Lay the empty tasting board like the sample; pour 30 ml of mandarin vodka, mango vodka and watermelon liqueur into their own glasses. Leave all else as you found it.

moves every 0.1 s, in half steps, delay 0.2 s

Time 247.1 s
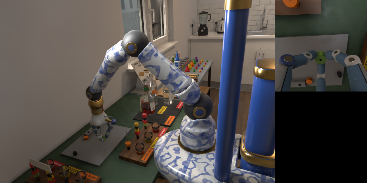C523 R442649462499600500413500450018t500481646i515509646m486508646e496530436

R583454501
R572460500
R557470499499498498500
R532484501
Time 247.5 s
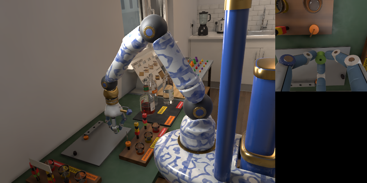C523 R461638463499600501414499449018t500482646i515509646m486508646e513519434

hold
R500500500
R500500500499500498500i496496498m504497498
R500500500
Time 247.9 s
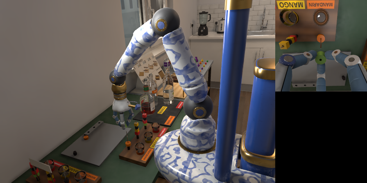C523 R469634463499600500414500448018t500482646i515509646m486508646e521516433

R500502500
R507510495
R514518493
R511518496
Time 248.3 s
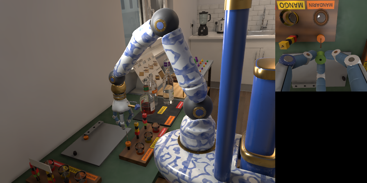C523 R469635463500600500414500448019t500481646i515508646m486508646e521516433

R504516499
R500516500
R500518500
R498522501
